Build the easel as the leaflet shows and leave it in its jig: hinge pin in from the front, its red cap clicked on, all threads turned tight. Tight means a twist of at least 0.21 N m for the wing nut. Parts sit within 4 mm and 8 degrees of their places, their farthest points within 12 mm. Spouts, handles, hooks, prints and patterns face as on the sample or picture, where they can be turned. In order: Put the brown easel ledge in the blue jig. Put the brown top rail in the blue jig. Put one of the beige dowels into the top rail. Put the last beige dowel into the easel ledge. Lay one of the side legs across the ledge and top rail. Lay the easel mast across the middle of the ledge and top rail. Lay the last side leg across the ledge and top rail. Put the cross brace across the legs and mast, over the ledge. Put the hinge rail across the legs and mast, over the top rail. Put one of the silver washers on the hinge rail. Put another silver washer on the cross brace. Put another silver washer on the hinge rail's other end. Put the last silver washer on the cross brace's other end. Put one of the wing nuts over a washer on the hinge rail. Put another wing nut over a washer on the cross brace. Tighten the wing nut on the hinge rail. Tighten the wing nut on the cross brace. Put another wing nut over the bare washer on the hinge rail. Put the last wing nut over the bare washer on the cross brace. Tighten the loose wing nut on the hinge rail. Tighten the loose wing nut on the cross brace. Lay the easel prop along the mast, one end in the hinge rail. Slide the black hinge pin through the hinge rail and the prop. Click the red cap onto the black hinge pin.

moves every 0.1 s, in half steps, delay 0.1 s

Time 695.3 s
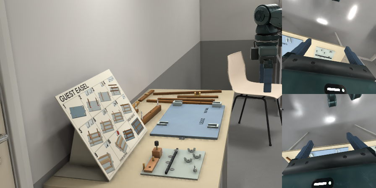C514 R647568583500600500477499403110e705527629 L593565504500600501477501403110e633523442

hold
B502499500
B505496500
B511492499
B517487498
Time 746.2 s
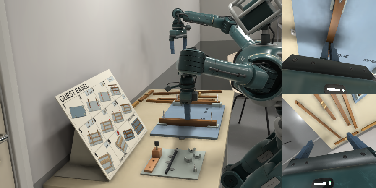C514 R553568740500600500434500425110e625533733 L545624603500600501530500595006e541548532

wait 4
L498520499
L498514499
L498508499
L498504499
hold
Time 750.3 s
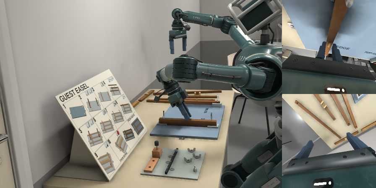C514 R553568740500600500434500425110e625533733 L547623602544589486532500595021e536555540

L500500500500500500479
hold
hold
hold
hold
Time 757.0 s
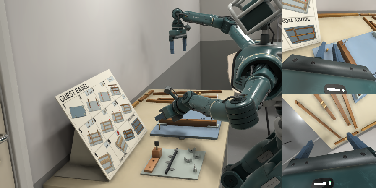C514 R553568740500600500434500425110e625534733 L513616595445556562575500567024e570581492

L501492503471500475500
L502494501471500475500
L500492500471500475500
L501492498472498473500
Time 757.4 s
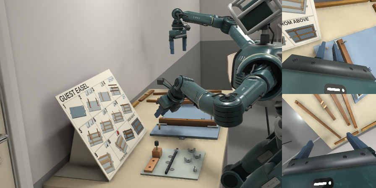C514 R553568740500600500434500425110e625533733 L513614595457577548575500567024e559581500

L501492498472498473500
L501490498469500475500
L501490498469500475500
L501490498471498475500e457478554
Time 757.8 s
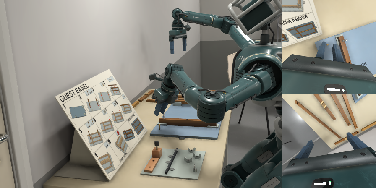C514 R553568740500600500434500425110e625533733 L513612595476593527574500567024e548579511

L501490498471498475500
L501490498471500475500
L503496499473500476500
L503520499477500482500
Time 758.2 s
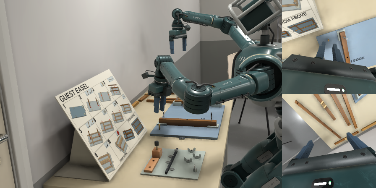C514 R553568740500600500434500425110e624534733 L514610595494600507574500568024e541575523

L500542500486500488500
L500546500492500493500
L500534500
L500518500
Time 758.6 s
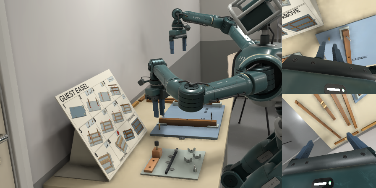C514 R553568740500600500434500425110e624534733 L514617595500600500574500568024e539578526

hold
hold
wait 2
L500510500
L498520499
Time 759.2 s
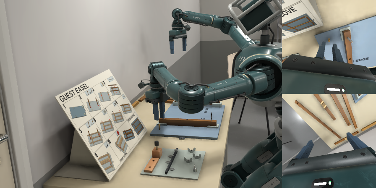C514 R553568740500600500434500425110e624534733 L514619595500600500574500568024e539578526

L498530499
L500534500500498500500
L500530500
L500522500
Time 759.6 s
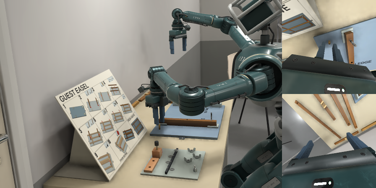C514 R553568740500600500434500425110e624534733 L513626595500600500573500568024e540581526

L500514500
hold
hold
L500498500500500500476
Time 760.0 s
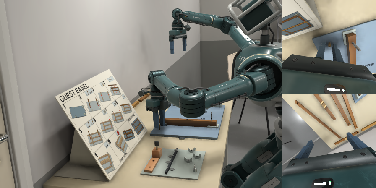C514 R553568740500600500434500425110e624534733 L513628595500600500573500568024e540582526

hold
L500500500
hold
hold
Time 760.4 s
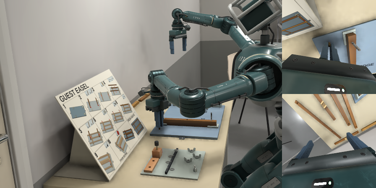C514 R553568740500600500434500425110e624534733 L513628595500600500573500568006e540582526

hold
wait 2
L500486500
L502470501
L516450504
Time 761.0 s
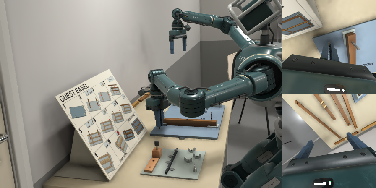C514 R553568740500600500434500425110e624534733 L514623595500600500573500568006e540581526

L534440507
L563444515
L589462521e497464503
L601470522e496462505
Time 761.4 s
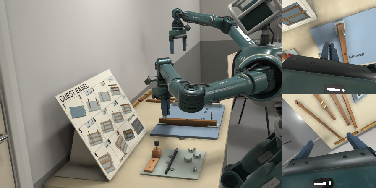C514 R553568740500600500434500425110e624534733 L526614598500600500573500568006e539575526

L601476522
L585502520
L563526515
L536534508
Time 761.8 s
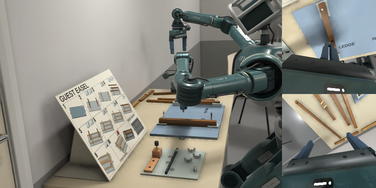C514 R553568740500600500434500425110e625534733 L544613602500600500573500568006e538573529

L512526503
L500518500500502500500
L498510499
L500506500500500500500
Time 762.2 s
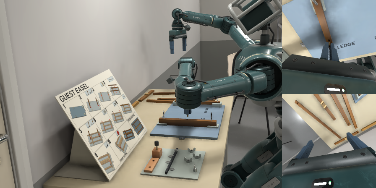C514 R553568740500600500434500425110e625534733 L545617602500600500574500568006e538575529

hold
L500502500
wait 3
L495506502
L492512503
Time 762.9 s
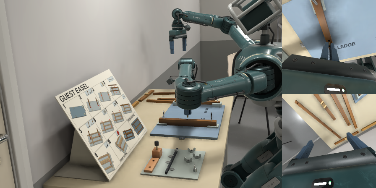C514 R553568740500600500434500425110e625534733 L545618602500600500573500568006e538576529

L496514500
L501510498
L503508499
L500508500
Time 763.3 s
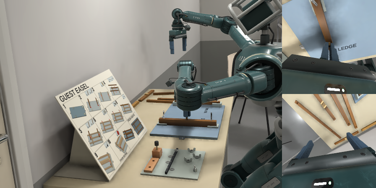C514 R553568740500600500434500425110e625534733 L545621602500600500574500568006e538577529

hold
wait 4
L500506500
L500510500
L500512500
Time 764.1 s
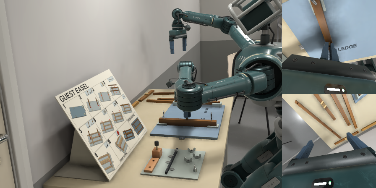C514 R553568740500600500434500425110e625534733 L545622603500600500574500568006e538577529

L498512499
hold
hold
hold
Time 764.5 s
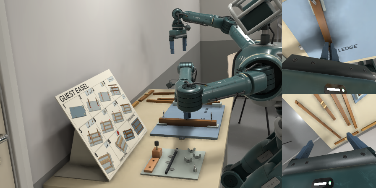C514 R553568740500600500434500425110e625534733 L545622602500600500574500568006e538578529

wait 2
L500512500
L500518500
L498522499
L498522499
L498524499
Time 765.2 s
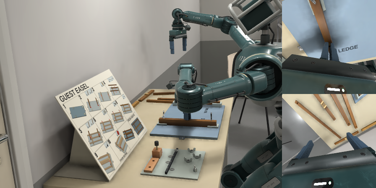C514 R553568740500600500434500425110e625534733 L545624603500600500574500568006e538579529

L498526499
L500526500
hold
hold
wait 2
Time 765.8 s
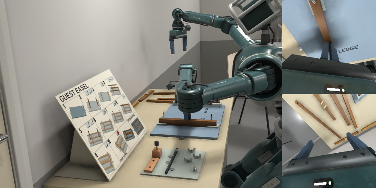C514 R553568740500600500434500425110e625534733 L545624603500600500574500568006e538579529

L498520499
L498514499
L498508499
L500504500
L500502500
L500502500500500500510
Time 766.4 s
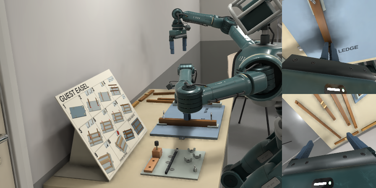C514 R553568740500600500434500425110e625534733 L545624603500600500574500568006e538579529

hold
hold
hold
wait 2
R498512504500518500460 L500492500
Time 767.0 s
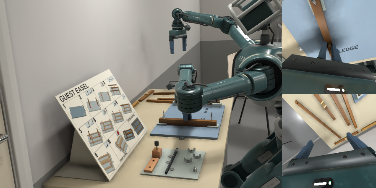C514 R553568740500600500434500425110e625534733 L545624603500600500573500568016e538579529

R498526506500540500460 L500476500
R496540509500562500460 L502452496
R495548511502576501460 L505436487
R495552511502582501460 L516430466
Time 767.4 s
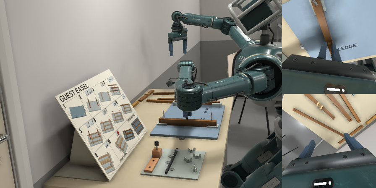C514 R552575742500600500409500459083e625536734 L545615601500600500573500568016e538574528

R497552512500584500460 L526430446e523448449
R497554512500586500463e500532515 L532434433e534440438
R495554511501586503500 L535436430e540454439
R495554511501584503500e503532514 L535436430
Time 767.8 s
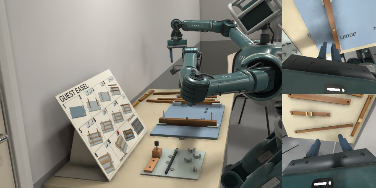C514 R551586744500600500401501513051e625541737 L551602590499600501573500568016e545564516

R495550511502584501500e500528511 L534434427
R495552511500586500500 L534436427
R495552511502586501500e496528509 L535442430498500499500
R495554511502584501500 L531464441
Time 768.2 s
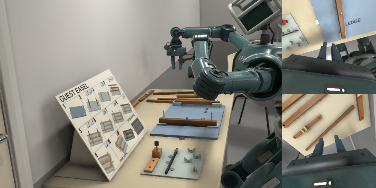C514 R550597746500600500428500569037e624547739 L559588575499600501573500568016e555560504

R495554511501584503500 L523490453
R495554511502584501500e498524506 L513512473
R497558512500580500500e495530507 L505522489
R496568509500562500500 L500516500
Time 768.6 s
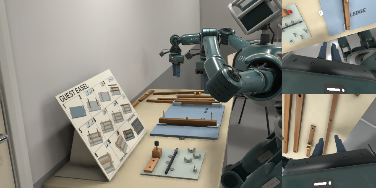C514 R549608749500600500481500598037e623553740 L563587567500600500573500568016e561562498

R498574506502540501500 L499506502
R499558502502518501500
R502538501
R500518500
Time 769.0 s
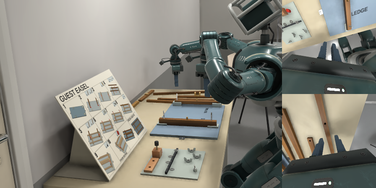C514 R549622750500600500507500600037e622557741 L563588567500600500573500568016e561562498

hold
hold
hold
hold
R503508497499500502500
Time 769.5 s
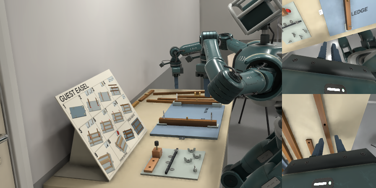C514 R548623750500600500506500600037e622557741 L563588567500600500573500568016e561562498

R504518495
R507532494499502502500
R505538493
R504534495
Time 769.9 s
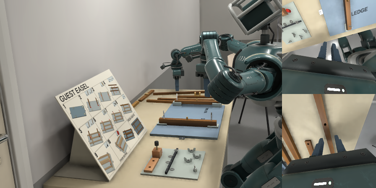C514 R550630748499600500507500600037e623559742 L563588567500600500573500568016e561562498

R503524499
R502514501
R500504500
hold
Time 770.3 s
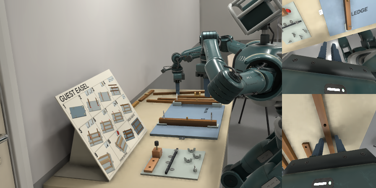C514 R550632748499600500508500600037e623560742 L563588567500600500573500568016e561562498

R500500500500500500464
hold
R500500500
hold
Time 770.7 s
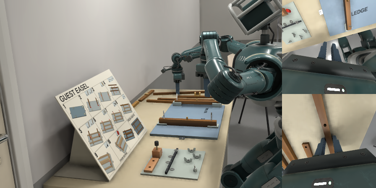C514 R550632748499600500507500600018e623560742 L563588567500600500573500568016e561562498

hold
hold
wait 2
R500486500
R498470499
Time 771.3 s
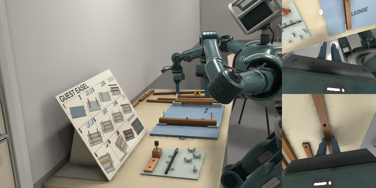C514 R550631748499600500507500600017e623560742 L563588567500600500573500568016e561562498

R498448495500498500500
R497434486500496500500e506472496
R490440455500486500500
R484456422498476499500
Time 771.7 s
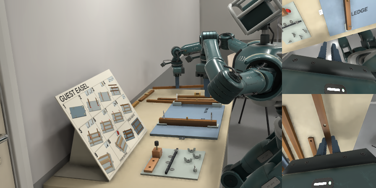C514 R549620744498600500503500600017e624555741 L563588567500600500573500568016e561562498

R481474404498472499500
R479482398500470500500
R480484397500468500500
R478484396498468499500e459476479
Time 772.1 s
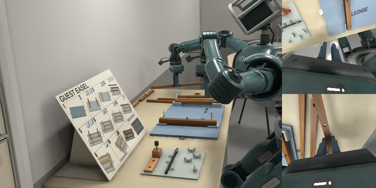C514 R544614720499600500477500597017e619552739 L563588567500600500573500568016e561562498

R478486396498470499500
R479486394500470500500
R480486395500468500500
R480484395500468500500
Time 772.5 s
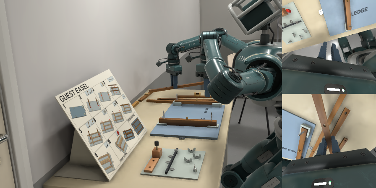C514 R540611697499600500456500590017e608548733 L563588567500600500573500568016e561562498

R480484397500470500500e444480458
R480484397500468500500e444480453
R480484397498468499500e443484449
R480486397498470499500e443486444
